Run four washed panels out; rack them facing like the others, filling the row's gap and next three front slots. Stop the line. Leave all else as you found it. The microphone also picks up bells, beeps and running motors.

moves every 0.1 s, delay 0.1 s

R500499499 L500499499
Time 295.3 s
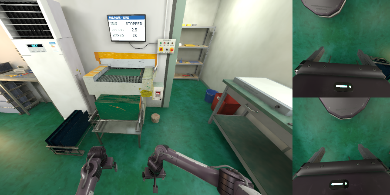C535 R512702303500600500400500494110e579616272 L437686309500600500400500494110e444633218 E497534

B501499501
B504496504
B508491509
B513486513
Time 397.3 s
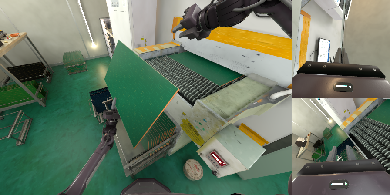C545 R532527376459543580584553515030e610532278 L453608356519426564426446460001e428626234 E498544

R450515501491483498500
R452515502491483498500
R452514502491483498500
R453514501492484498500
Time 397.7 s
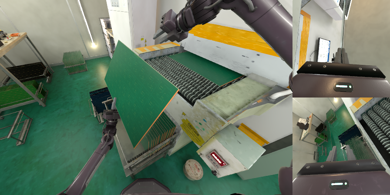C545 R510533378443555561580552528030e597529288 L453609356519426564426446460001e428626234 E498544

R459512500493486498500
R468509499494489498500
R483504498497494499500
R496499498
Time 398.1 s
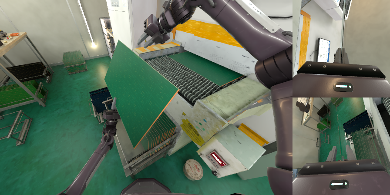C545 R492539379434563540575554539030e580525296 L453609356519426564426446460001e429626234 E498544

hold
hold
hold
hold
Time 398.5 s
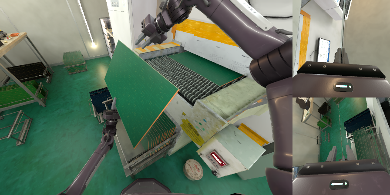C545 R491539379433563539574554540030e578525296 L453608356519426564426446460001e428626234 E498544

R501500499
L501496499501500498500
hold
hold
hold
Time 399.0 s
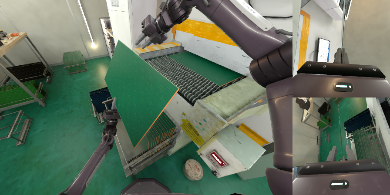C545 R491539379433563539574554540030e578525296 L453608356519426564426446460001e429626234 E498544

R496508495
R491517492500499501500
R489519491
R489518492500499500470
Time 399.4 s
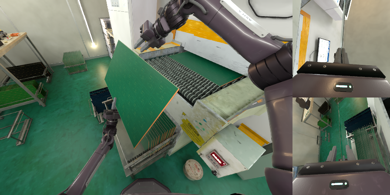C545 R489543378433563539574554540030e580528297 L453608356519426564426446460001e429626234 E498544

R490515492
R493512493
R497506496
hold
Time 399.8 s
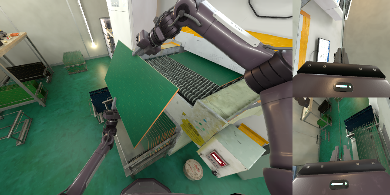C545 R485551375432563538573554541007e581532298 L453608356519426564426446460001e429626234 E498544

hold
hold
R500500498500500500500
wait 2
L500498498500500500529
hold
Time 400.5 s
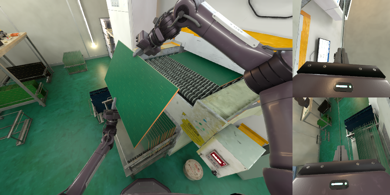C545 R485551375432563538574554540002e581532298 L453608356519426565426446460001e429626234 E498544

hold
hold
hold
hold
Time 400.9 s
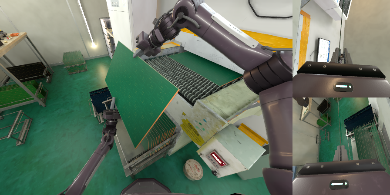C545 R485552375433564538574554540002e581532298 L453608356519426564426446459023e429626234 E498544

hold
hold
R501496498 L495506496500500500510
L485518491
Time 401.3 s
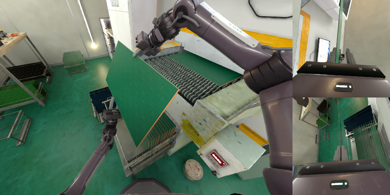C545 R485552375433564538574553541002e581532298 L453608356519426565426446460030e429626234 E498544

R499496499500500500500 L475523485499500503500
R496495501502501497500 L467518481496500507500
R490494502505501493500 L463509479494500511500
R486496503508500487500 L463500479493500514500
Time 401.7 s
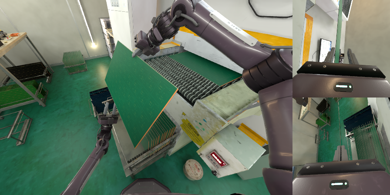C545 R484552375434565538575552541002e579531298 L445615351521428566428443461041e423625228 E498544

R478501499508499486500 L466495481493500514500
R473509496508500486500 L469494483493500514500
R469519492508499485500 L475494486493501512500
R467527490508499486500e461494499 L482495489495501509500
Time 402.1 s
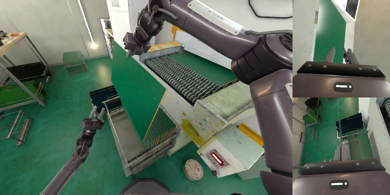C545 R475553377451572548585527546002e566523298 L428616342536443574443424469040e405616217 E498544

R471535490507499488500 L490497493498500505500
R480542491506499490500 L497498496
R490549493504498494500
R498551495502499497500
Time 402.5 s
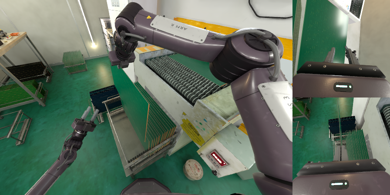C545 R462569374465574558587503549002e552523299 L423614339541450576450418473040e398611213 E498544

R503551496
R503550496500499500500
R504543497
R505533497499500500500
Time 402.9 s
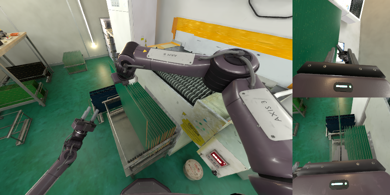C545 R461593372466573560587500550002e554534303 L422614339541450576450418473040e398611212 E498544

R503519497
R502507497
R501498498500500500500
hold
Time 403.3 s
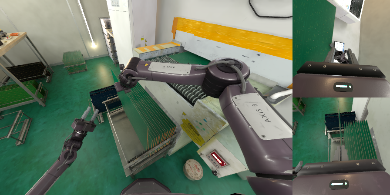C545 R462603372466573559587500550002e554539304 L422614339541450576450418473040e398611212 E498544

L501498499
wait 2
R502495498
R502494498
hold
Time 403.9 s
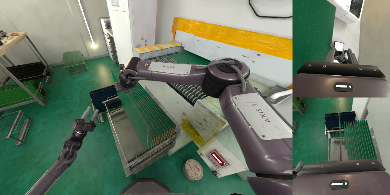C545 R462603372466573559587500550002e555539304 L422614339541450576450418473040e398611212 E498544

hold
hold
R502508499
R502517499
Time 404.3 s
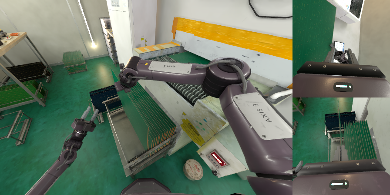C545 R462603372466573559587500550002e555538304 L422614339541450576450418473040e398611213 E498544

R503517496
R504511493
R504510494
R502513497
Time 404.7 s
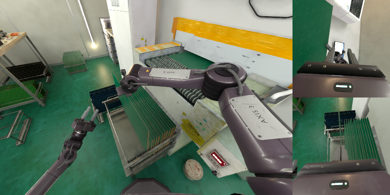C545 R463610371466573560587500550002e556542304 L422614339541450576450418473040e398611212 E498544

R501518501499500500500
R499521503
R498524503498500499500
R497524503
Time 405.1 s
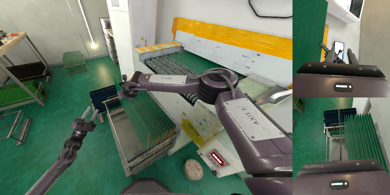C545 R462620372466573559587500550002e554547305 L422614339541450576450418473040e398611212 E498544

R499526502499500499500
R499528501e487513500
R500529499499500500500e489514499
R500529498
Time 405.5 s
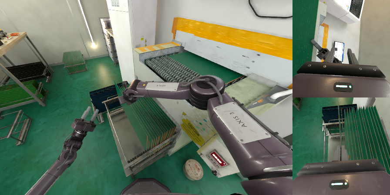C545 R461634374467574558587500550002e550553305 L422614339541450576450418473040e398611212 E498544

R500528498
R500525498
R501522497
R501520497
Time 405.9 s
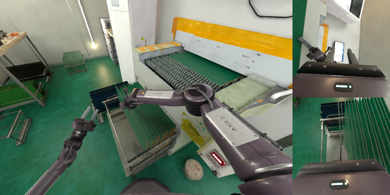C545 R461647374467575558587500550002e546561304 L422614339541450576450418473040e398611212 E498544

R501517498
R501514498
R501509498
R501504498
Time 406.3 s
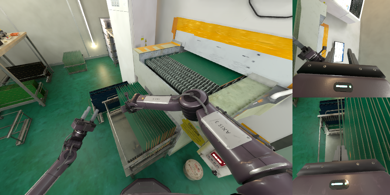C545 R461655374467575558587500550002e544566303 L422614339541450576450418473040e398610212 E498544

hold
R501501497
hold
hold
R501499499500500500500
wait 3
R501499499500500500510
R501499499500500500507
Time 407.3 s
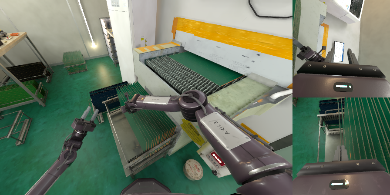C545 R461655374467575558587500550002e543567303 L422614339541450576450418473040e398611213 E498544

hold
hold
R501493499
R501480498
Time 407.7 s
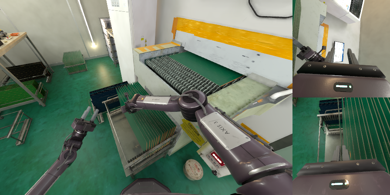C545 R461655374467575557587500550007e543567303 L422614339541450576450418473040e398611213 E498544

R502465498
R504452499500501501500
R508445499501502502500
R517444499502503503500
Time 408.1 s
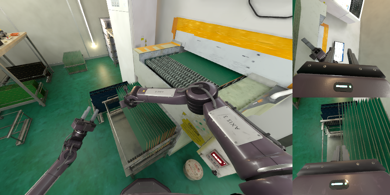C545 R461642374467575558587500549007e548559305 L422614339541450576450418473040e398611213 E498544

R527445499503505504493
R538448500505508506500
R545451499506510508500e547476493
R548453499506510508500e547478489
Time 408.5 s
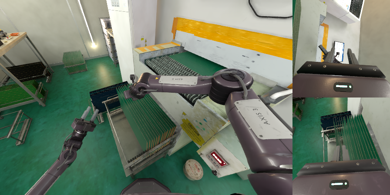C545 R475615374467568566591505541005e564547305 L422614339541450576450418473040e398611213 E498544

R549453499507510508500e547485486 L501499499
R550453499507511508500e546488482
R550453499507511508500
R550453499507511509500
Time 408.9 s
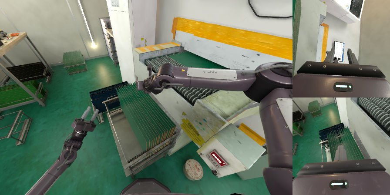C545 R496594373470556577595513527000e585539299 L422614339541450576450418473040e398611213 E498544

R550454499507510509500
R550453499507510508500
R551453498506511508500e531492472
R550453498506511509500
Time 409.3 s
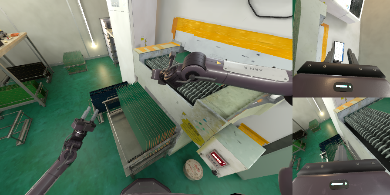C545 R517574373477544587596523514000e603536287 L422614340541450576450418473040e398611213 E498544

R550453498507511509500
R550454498507511508500
R550454498507510508500 L506499503499500501500
R550453498507510508500 L517499511498500504500
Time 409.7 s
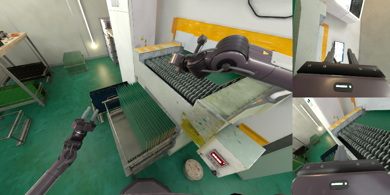C545 R536556372485534593594534503000e615535274 L422614340541450576450418473040e398611213 E498544

R551453497507511508500 L528498519497500505500
R551454497507511508500e512500477 L533498523497500506500
R551455496507511509500e511500477 L535498524497500507500
R552456493507511509500 L535499524496500507500
